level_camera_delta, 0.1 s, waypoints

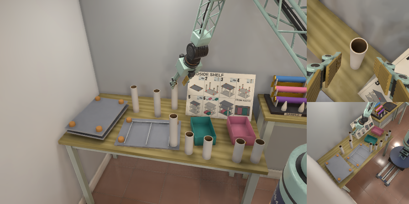R 132 654 1235, -22 83 51, 92 0 39, 76. Base. Camera 876, -3 54 84, 100 5 0

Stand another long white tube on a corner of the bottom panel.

R498504502502500500499
